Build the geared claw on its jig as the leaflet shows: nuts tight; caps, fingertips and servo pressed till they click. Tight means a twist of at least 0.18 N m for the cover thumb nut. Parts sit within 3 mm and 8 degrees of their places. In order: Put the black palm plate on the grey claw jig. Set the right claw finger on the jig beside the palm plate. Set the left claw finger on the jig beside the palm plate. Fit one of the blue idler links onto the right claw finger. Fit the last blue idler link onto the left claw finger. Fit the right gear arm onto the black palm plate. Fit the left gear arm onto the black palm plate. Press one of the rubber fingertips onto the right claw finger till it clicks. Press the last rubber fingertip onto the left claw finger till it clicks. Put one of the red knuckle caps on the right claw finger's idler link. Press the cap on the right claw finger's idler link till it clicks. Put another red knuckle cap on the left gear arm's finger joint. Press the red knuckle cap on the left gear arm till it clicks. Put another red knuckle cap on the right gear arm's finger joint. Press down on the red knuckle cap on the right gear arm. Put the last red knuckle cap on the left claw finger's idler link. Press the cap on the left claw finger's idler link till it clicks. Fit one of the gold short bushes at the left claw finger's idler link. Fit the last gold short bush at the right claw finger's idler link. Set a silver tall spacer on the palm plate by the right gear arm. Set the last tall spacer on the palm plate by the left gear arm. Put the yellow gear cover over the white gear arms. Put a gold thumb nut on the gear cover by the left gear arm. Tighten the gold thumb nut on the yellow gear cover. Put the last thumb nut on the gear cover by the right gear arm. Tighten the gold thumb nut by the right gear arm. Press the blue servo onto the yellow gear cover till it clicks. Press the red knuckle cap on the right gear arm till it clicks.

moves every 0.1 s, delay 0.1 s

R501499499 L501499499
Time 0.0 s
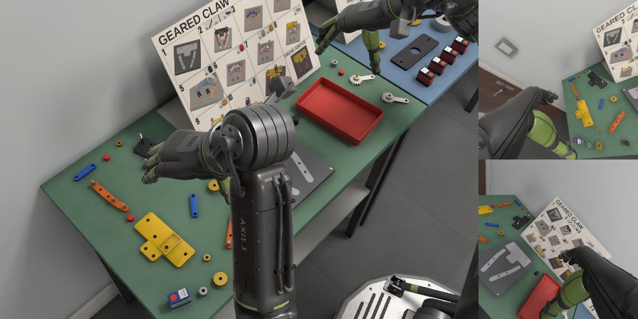C555 R549661420499600500413499549096t515488623i521606624m504606625r487607622l472604602e617657450 L481649340500600500587500450096t515512623i521394624m504394625r487393622l472396602e511658278

R501497499 L501497499
R501491500e500493500 L501491499e500493500
R501484500e500485500 L501484500e500485500
R501478499e500479500 L501478500e500479501
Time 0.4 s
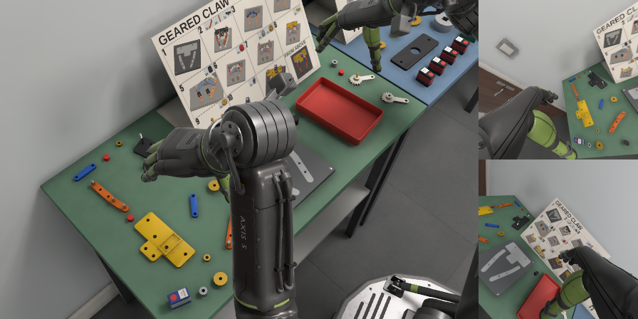C555 R549657420499600500413499549096t515488623i521606624m504606625r487607622l472604602e617653450 L481645340500600501587500450096t515512623i521394624m504394625r487393622l472396602e511654279

R501474499e499477499 L501474499e500477502
R501476500e499479499 L501476499e500478502
R501481500e499483500 L501481500e500482500
R501480499e500481500 L501480500e500481500
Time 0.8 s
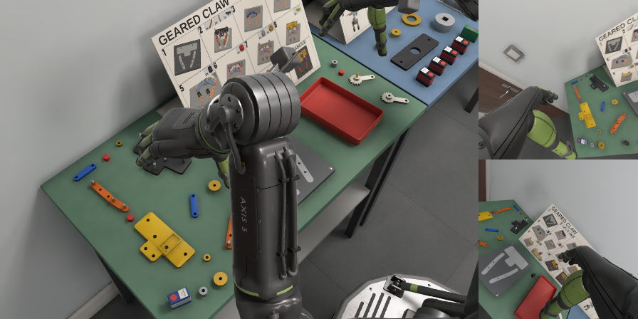C555 R549647420499600500413500549096t515488623i521606624m504606625r487607622l472604602e616644450 L481635340500600500587500450096t515512623i521394624m504394625r487393622l472396602e511645279

R501481499e500481500 L501480499e500482500
R501480500e500481500 L501480499e500481500
R501479500e500481500 L501479500e500480500
R501480499e500481500 L501480499e500481500
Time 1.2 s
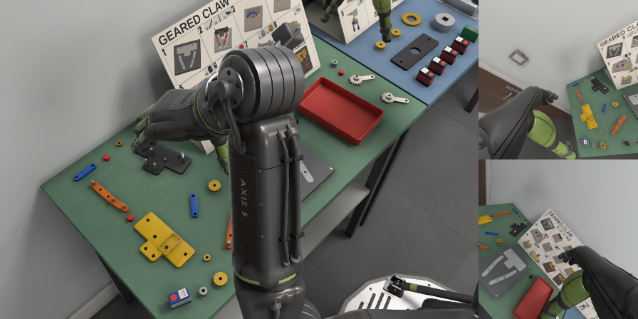C555 R549639420499600500413499549096t515488623i521606624m504606625r487607622l472604602e616635450 L481627340500600500587500450096t515512623i521394624m504394625r487393622l472396602e511636279

R501481499e500482500 L502481499e500483500
R501482499e500484500 L501483499e499483501
R501486499e501485501 L501486499e499486498
R501493499
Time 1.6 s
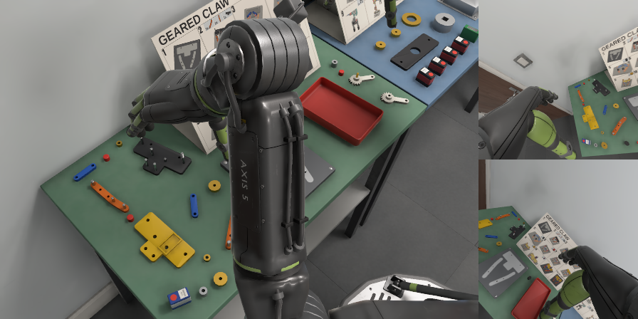C555 R549631419499600500413499549096t515488623i521606624m504606625r487607622l472604602e617627450 L481619340500600500587500450096t515512623i521394624m504394625r487393622l472396602e511629279

hold
hold
hold
hold
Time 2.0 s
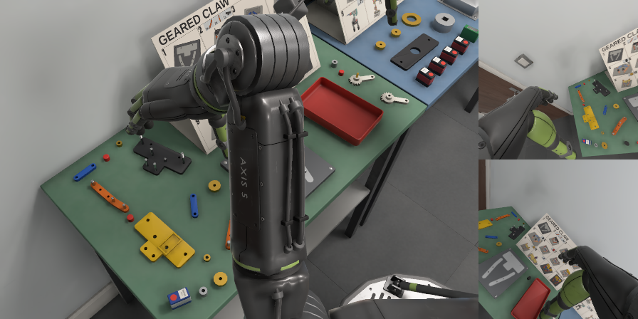C555 R549632420499600500413499549096t515488623i521606624m504606625r487607622l472604602e617627450 L481620340500600500587500450096t515512623i521394624m504394625r487393622l472396602e511629278

hold
R501499499 L501498500
R500500497498500500500
R500502493495500501500e502502501
R500503489492500501500e505500502
R500504486489500501500e505501502
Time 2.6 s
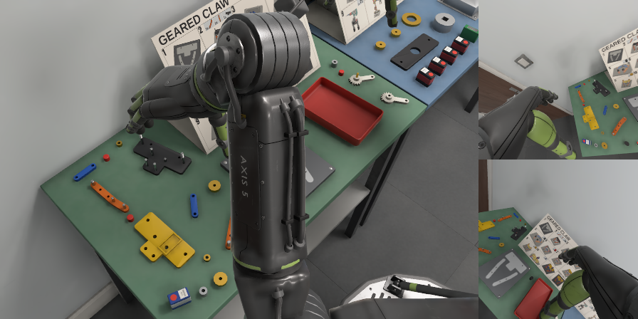C555 R549632417499600495413501549096t515488623i521606624m504606625r487607622l472604602e618627450 L481619340500600500587500450096t515512623i521394624m504394625r487393622l472396602e511628278

R500505482486500501500e504501501
R500505478483500501500e507500502
R501504475480501500500e507500502
R503503471477503499500e509501503
